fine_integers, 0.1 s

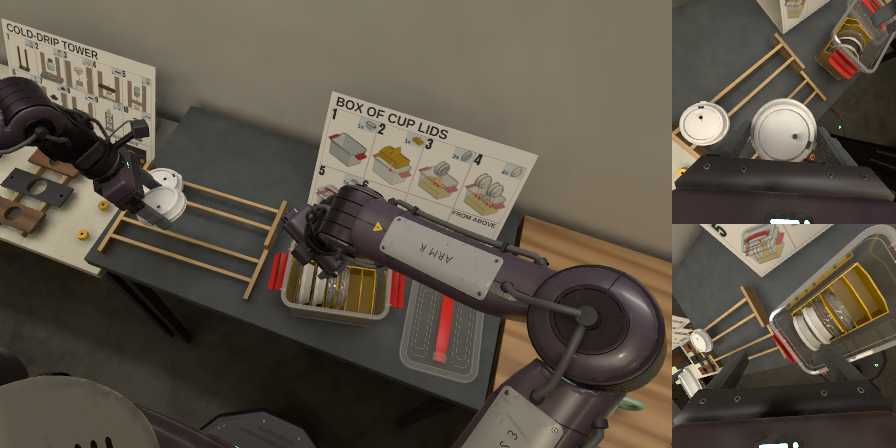R 471 29 187, 11 33 -94, -32 -88 -35, 104. L 452 316 186, 12 -42 -90, -70 -68 23, 92. Base. Camera 150 -119 944, 46 13 -88, 37 -93 6
47074,2871,18674,-27441,4777,-672,10396,45175,31630,18580,25627,-10088,3916,9175,0,0,0

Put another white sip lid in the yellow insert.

47284,3196,20731,-26461,-893,-2215,10395,46188,26439,20955,25599,-7613,3687,8901,-5,-4,-1
